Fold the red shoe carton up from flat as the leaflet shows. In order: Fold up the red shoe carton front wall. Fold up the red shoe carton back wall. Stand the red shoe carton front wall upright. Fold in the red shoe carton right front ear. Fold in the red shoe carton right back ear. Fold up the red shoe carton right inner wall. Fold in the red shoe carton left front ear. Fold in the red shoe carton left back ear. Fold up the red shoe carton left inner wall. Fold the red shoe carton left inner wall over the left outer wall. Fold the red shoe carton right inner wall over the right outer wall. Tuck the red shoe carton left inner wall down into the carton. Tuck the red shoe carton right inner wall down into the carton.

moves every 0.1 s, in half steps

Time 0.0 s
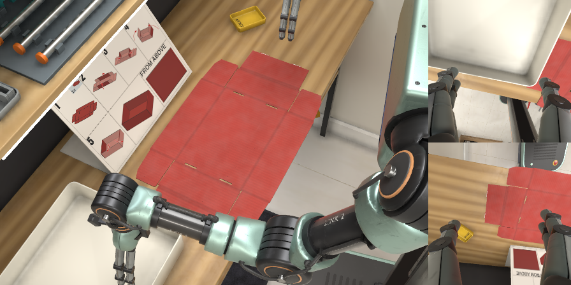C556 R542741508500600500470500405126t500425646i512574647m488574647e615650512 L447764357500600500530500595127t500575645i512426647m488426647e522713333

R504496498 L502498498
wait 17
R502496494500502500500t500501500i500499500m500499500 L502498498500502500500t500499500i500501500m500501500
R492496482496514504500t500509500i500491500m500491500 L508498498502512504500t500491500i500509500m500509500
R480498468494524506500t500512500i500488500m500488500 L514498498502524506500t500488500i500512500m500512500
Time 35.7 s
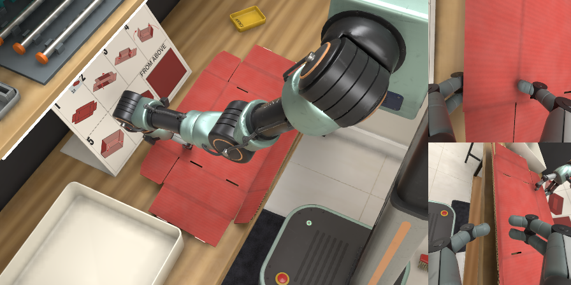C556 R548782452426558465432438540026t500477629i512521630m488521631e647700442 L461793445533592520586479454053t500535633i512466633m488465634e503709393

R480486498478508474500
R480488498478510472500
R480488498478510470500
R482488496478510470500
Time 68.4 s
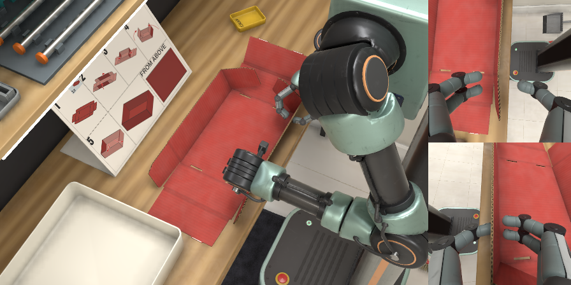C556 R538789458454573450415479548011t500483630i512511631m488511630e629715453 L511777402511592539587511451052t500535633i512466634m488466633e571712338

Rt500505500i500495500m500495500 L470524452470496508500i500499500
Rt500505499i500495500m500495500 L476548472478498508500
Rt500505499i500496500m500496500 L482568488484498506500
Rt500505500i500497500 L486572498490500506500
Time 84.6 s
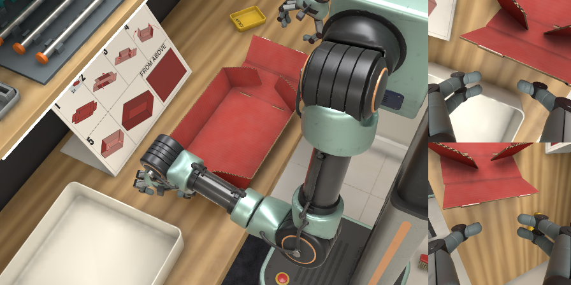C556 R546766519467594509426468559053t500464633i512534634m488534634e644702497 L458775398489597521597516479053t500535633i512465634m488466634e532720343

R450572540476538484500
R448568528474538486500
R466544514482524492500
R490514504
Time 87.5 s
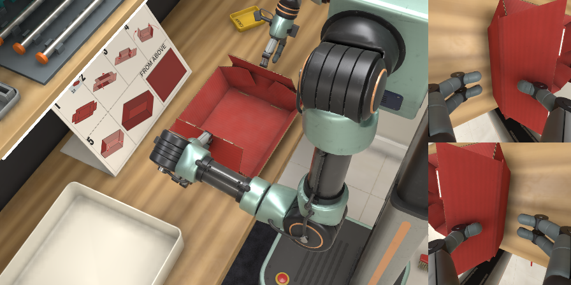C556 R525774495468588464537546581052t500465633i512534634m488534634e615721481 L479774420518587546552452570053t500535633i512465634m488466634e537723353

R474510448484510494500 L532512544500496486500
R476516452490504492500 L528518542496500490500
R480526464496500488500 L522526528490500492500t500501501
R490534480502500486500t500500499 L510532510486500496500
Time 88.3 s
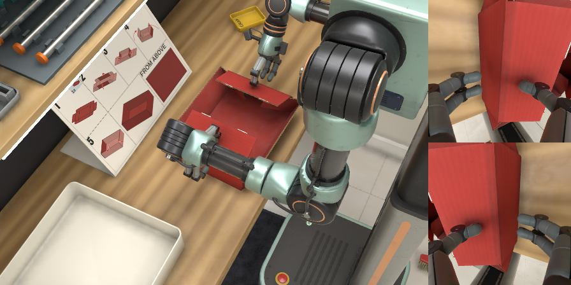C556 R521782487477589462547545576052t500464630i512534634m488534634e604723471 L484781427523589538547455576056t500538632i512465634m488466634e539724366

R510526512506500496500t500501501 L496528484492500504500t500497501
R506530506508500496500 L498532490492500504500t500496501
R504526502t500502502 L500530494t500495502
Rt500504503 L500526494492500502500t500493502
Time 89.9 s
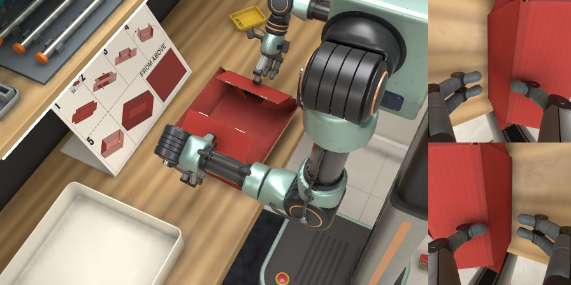C556 R522783490477590463547544577046t500471631i512534634m488534634e605723474 L482784424523590537548456576043t500525631i512465634m488466634e538724364

R504532500506500496500t500497502 L504530498494500502500t500507502
R504530500t500497502 L504528498t500507502
Rt500498503 Lt500507503
L502512500496500502500t500506502
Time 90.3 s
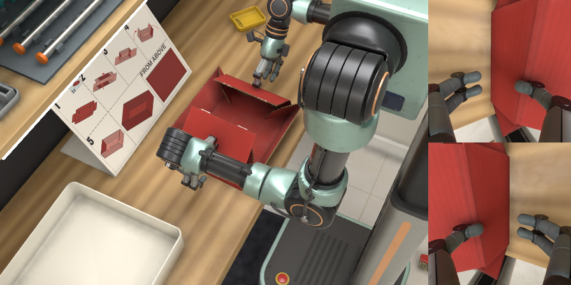C556 R523787490478591464548542577050t500467630i512534634m488534634e605723473 L482787423522591536548458577050t500532632i512465634m488466634e538724364

Rt500498502 Lt500505502
Rt500498501
L502504500t500504501
Rt500498500
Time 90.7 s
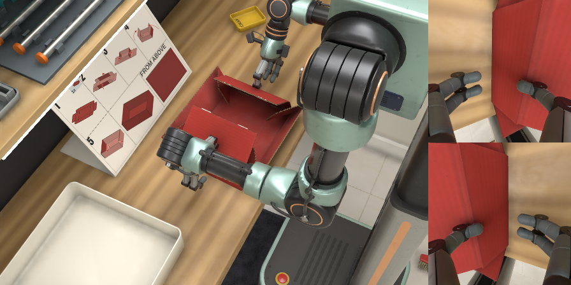C556 R523787490478591465548542577050t500467631i512534634m488534634e605723473 L482787423522591535548458577052t500535632i512465634m488466634e538724364

hold
R502504500
R504498512498500502500t500498501 L492496496502500498500
R508492528492500504500 L480492488508500494500
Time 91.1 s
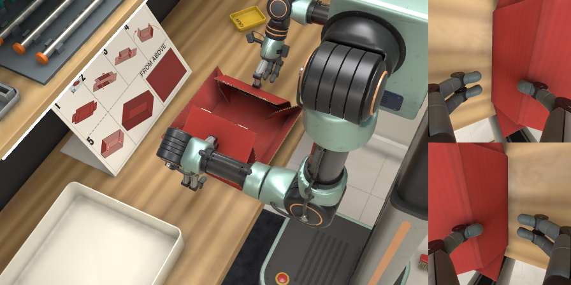C556 R523787491478591464548542577051t500466630i512534634m488534634e605723474 L481787423523591536548458577053t500535632i512465634m488466634e537724364

R512490534486500508500 L476490480514500492500
R516490530482500512500 L480490474518500490500
R514484520482500512500 L490484478520500488500t500501500
R508476506480500512500 L498476490520500488500
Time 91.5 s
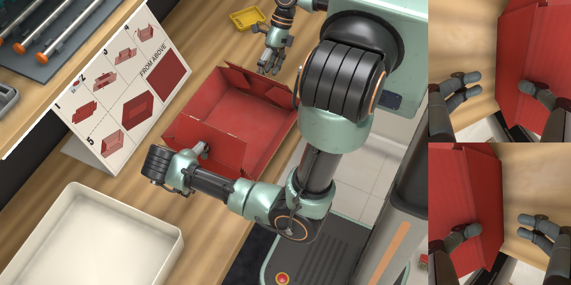C556 R525785497472584454544554571052t500465631i512534634m488534634e610721485 L477785419529584546544445571055t500537633i512465634m488466634e530723355

R498470494480500514500 L504470504522500488500t500499499
R494468486480500514500 L508468512520500488500
R492470482482500510500 L512470516518500490500
R490476480486500508500 L514474518514500492500
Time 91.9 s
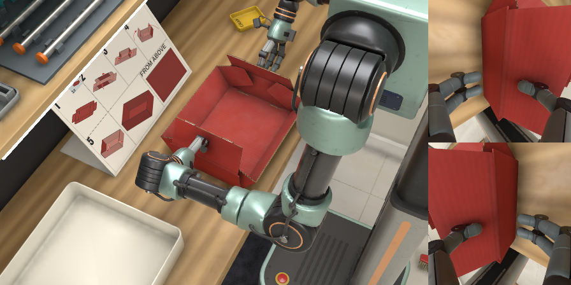C556 R524778494465574442539568562052t500465631i512534634m488534634e612720489 L479778421536574557539432563054t500536632i512465634m488466634e527722352

R492484486 L510484512
Lt500500501
Rt500500499
hold
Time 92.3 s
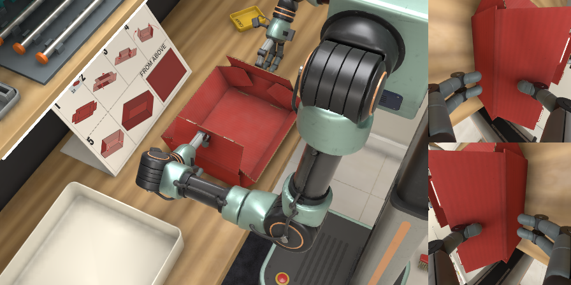C556 R523776492463571440537570560052t500465631i512534634m488534634e612720489 L480776423537571560537430560053t500536632i512465634m488466634e528722352

hold
Rt500500501
R502500498 L504500498
Lt500499500
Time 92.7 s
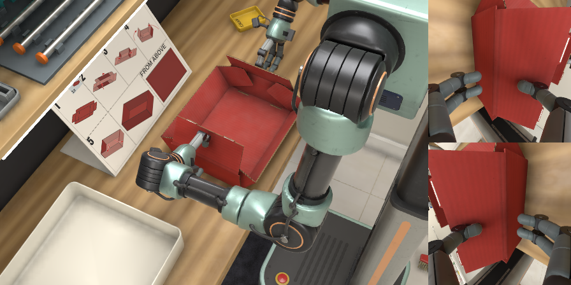C556 R523776492463571440537571560052t500465631i512534634m488534634e612720489 L480776423537571560537430560053t500536632i512465634m488466634e528722352

R504500498
hold
hold
hold
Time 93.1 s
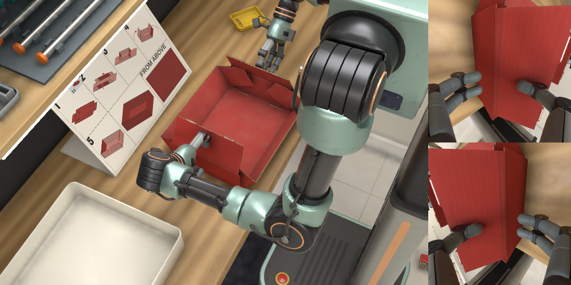C556 R523776492463571440537570560052t500465631i512534634m488534634e613720489 L480776423537571560537430560052t500535632i512465634m488466634e528722352

R500472502510500494500 L500472498492500506500
R500444504520500488500 L498446498482500512500
R498432498526500486500 L502432504474500516500
R494438486526500484500 L508438514472500516500t500501500
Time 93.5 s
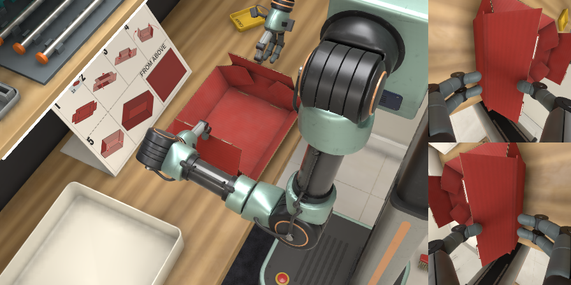C556 R523766493469582451543558570052t500465631i512534634m488534634e613720488 L480766423530582549543442569052t500535632i512465634m488466634e530722353

R482458468528500482500 L520458532472500518500
R474486456526500482500t500500501 L526486544474500516500
R480518464524500484500 L522518534476500514500
R494540486522498486500t500499501 L508540510478502514500
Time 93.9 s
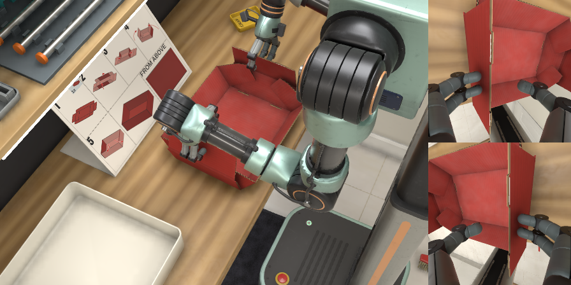C556 R519766486480592467549539578052t500465632i512535634m488534634e600724469 L483766430521592533548461578053t500535632i512465634m488466634e540723372

R512538514520498488500 L494538482480502512500
R524524536518498490500 L480524462482502510500
R532512554516494492500 L466512448486506512500
R534506564516484494500 L458506440488516514500
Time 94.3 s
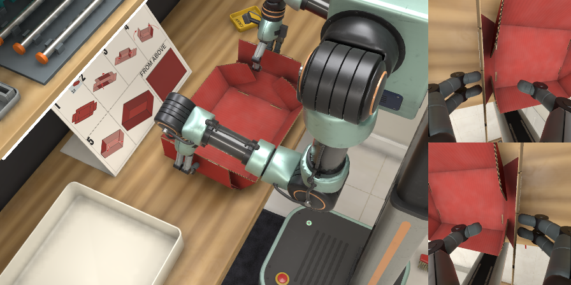C556 R524771495487597478548525584053t500465632i512535634m488534634e600724469 L478771421513597521554475580053t500535632i512465634m488466634e540723372

R534506568518474496500 L454506440488526514500
R532512570520466496500 L452510440488534514500
R530520568520462496500 L452518442488538516500
R528526564520458496500 L454526444486542516500
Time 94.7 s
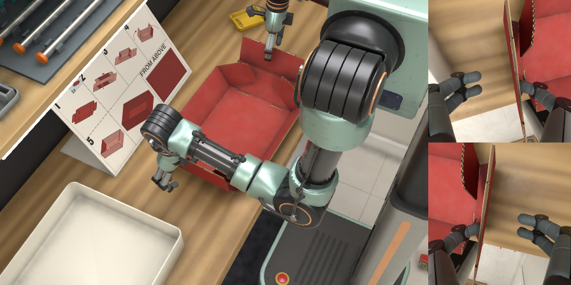C556 R530774510494599490525511596053t500464632i512535634m488534634e604723479 L467774408507599510575488565053t500535632i512465634m488466634e533723364

R526530556518460494500 L460532452486540514500
R522534552518462492500 L464536458486538512500
R516536542516468492500 L472536466486532510500
R510526528512474494500 L480526476488526508500
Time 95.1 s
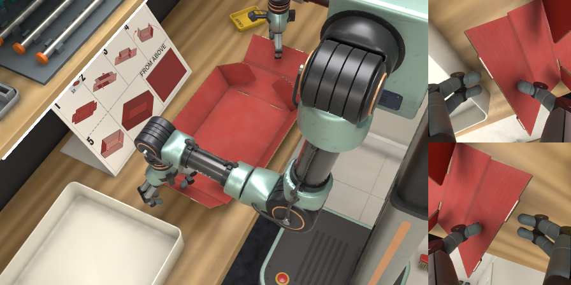C556 R535782521501600501499499600053t500464632i512535634m488534634e604722483 L460782400500600499590500544054t500536632i512465634m488466634e529723362

R498486500502480500500 L498488500498520502500
R484442476492482506500 L512446526508516496500
R476420464488478510500 L520424538514520494500
R472418462486472512500 L520424540516524494500
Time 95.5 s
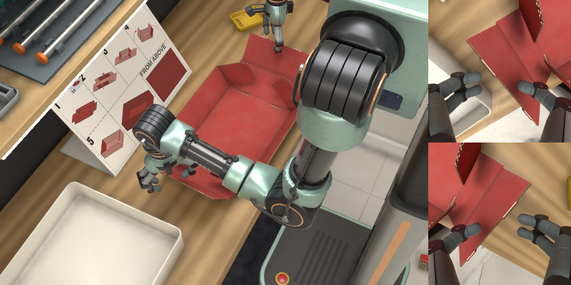C556 R531770516496600495483504599053t500464632i512535634m488534634e604722484 L462771406502600505595496530054t500536632i512465634m488466634e529723364

R466428456486466516500 L522432542518530494500
R464446454488460520500 L522444546520536496500
R460460448490456524500 L524456552524540500500
R468470444492454526500 L524468554524542504500
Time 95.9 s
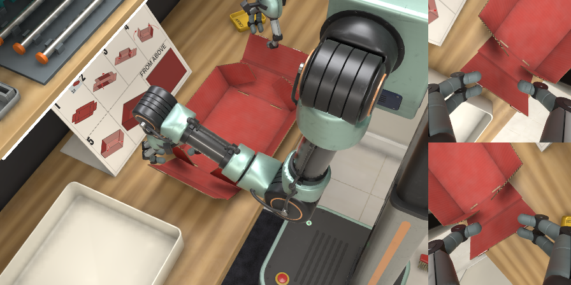C556 R522759506484598485454506589053t500464632i512535634m488534634e601723482 L467760416507598519600493502054t500536632i512465634m488466634e529723367

R504482430498458528500 L514480560526544504500
R544494416500464528500 L500488568526544502500
R566500408500466528500 L484494574524544498500
R574500404502466530500 L474496580524544498500
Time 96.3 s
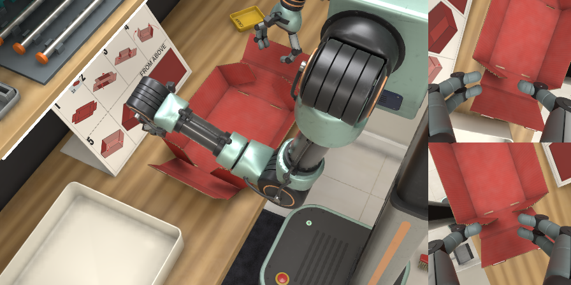C556 R531758488470593478431494572053t500464632i512535634m488534634e615722469 L465758432515593533595496469054t500536632i512465634m488466634e526722374

R574500406502468530500 L466498582524544498500
R566500414500470528500 L468500574522540498500
R542500446500482518500 L480500546514526498500
hold
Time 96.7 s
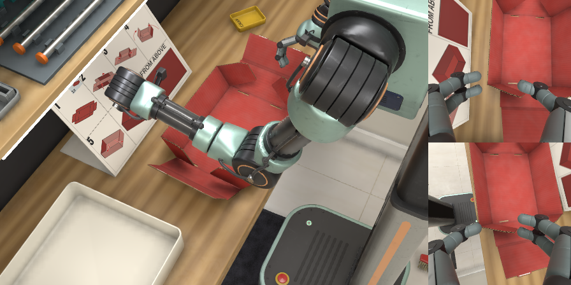C556 R541758474459587474422481560053t500464632i512535634m488534634e636712454 L460758445526588539585499447054t500536632i512465634m488466634e514718383

hold
R502500500 L502498498
R504504494500498502500t500505497i500496496m500496496 L504502502502500500500
R508528472500492516500t500513497i500488497m500488497 L510526522508502492500
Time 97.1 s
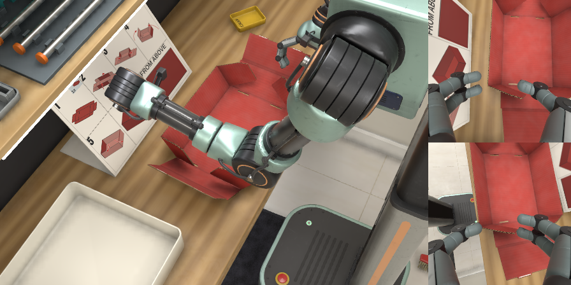C556 R541759473457586473422480559048t500467631i512532632m488532632e637711454 L461759446526588540585499447054t500536632i512465634m488466634e514718383

R512556450500486530500 L516554542516504482500
R516568440500484538500t500508499i500494499m500494499 L518566554518506478500
R516570438500484540500t500504499 L518566554518506480500
R514570442500484540500t500504499i500499499m500499499 L516564550516504484500
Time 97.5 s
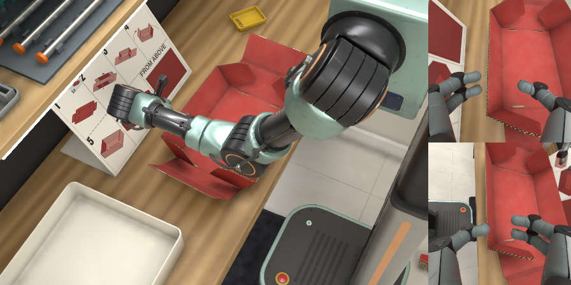C556 R544773460440572467423459550030t500477629i512524631m488524631e644703445 L465773457541577549582493442054t500536632i512465634m488466634e509714388

R510570450500486536500t500501500i500497500m500497500 L514564542512504488500
R498562474502490522500t500499499i500497499m500498499 L514564532508502492500
R484550500502496508500t500503498i500494498m500494498 L512558520
R476548512t500499500i500499500m500499500 L514550510
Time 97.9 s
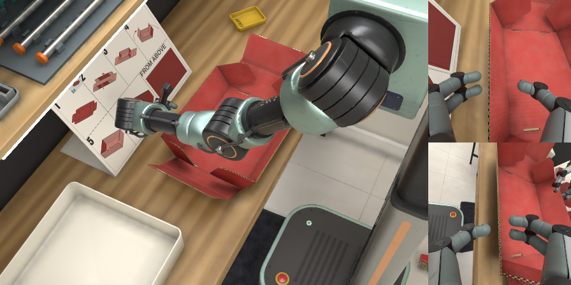C556 R542786456432564463427448545024t500479628i512520629m488520629e641705444 L467786463546572552580492441054t500536632i512465634m488466634e500708394

R478546514t500503500i500498500m500497500 L516534502
R488526508t500498501i500502501m500501501 L512518498
Rt500499501m500501501
hold
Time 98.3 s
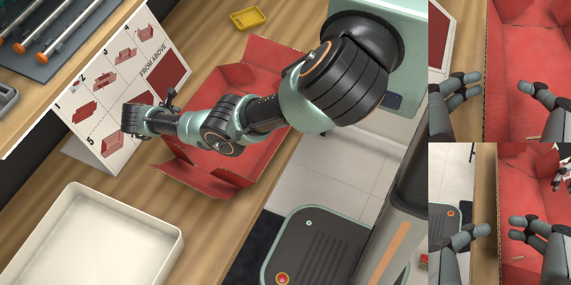C556 R539791458432564463427448545025t500478629i512521630m488520630e637709447 L469790464545573552580492441054t500536632i512465634m488466634e499707395

R502498500
R500500500
hold
L500496500
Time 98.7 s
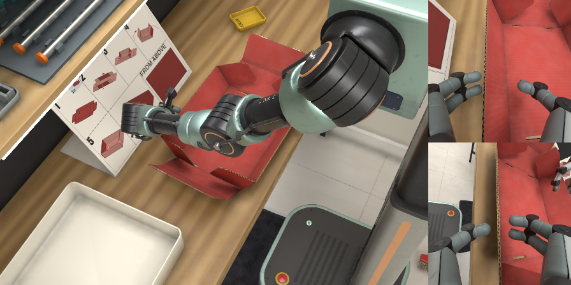C556 R539791458432564463427448545026t500478629i512521630m488521631e637709447 L469790464545573552580492441054t500536632i512465634m488466634e499707395

hold
hold
hold
Rt500505500i500496500m500495500
hold
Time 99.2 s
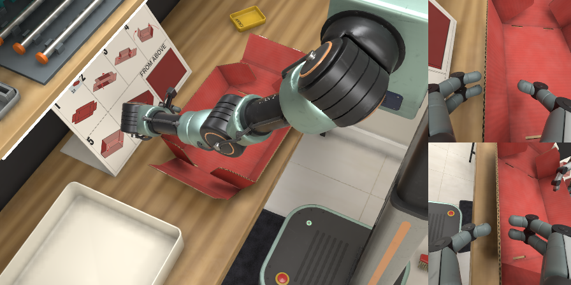C556 R539791458432564463427448545022t500480629i512520630m488519631e637709447 L469790464545573552580492441054t500536632i512465634m488466634e499707395

Rt500505500i500495500m500495500
Rt500503500i500496500m500495500
Rt500502500i500496500m500495500
Rt500502500i500496500m500495500
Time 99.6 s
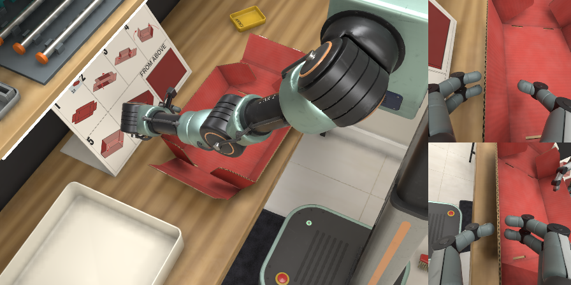C556 R539791458432564463427448545013t500484629i512515630m488513631e637709447 L469790464545573552580492441054t500536632i512465634m488466634e499707395

Rt500503500i500496500m500495500
Rt500503500i500496500m500495500
Rt500504500i500496500m500495500
Rt500504500i500496500m500495500
